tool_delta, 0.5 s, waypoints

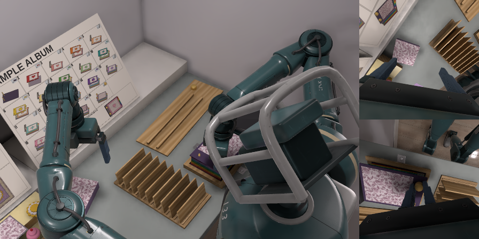R 111 970 808, 0 100 0, -18 0 -98, 20. L -245 883 751, 12 99 -6, 98 -13 -12, 110. Base. Camera 1037, 0 70 71, 100 0 0

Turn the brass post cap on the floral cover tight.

R500500499500500621495 L500500500
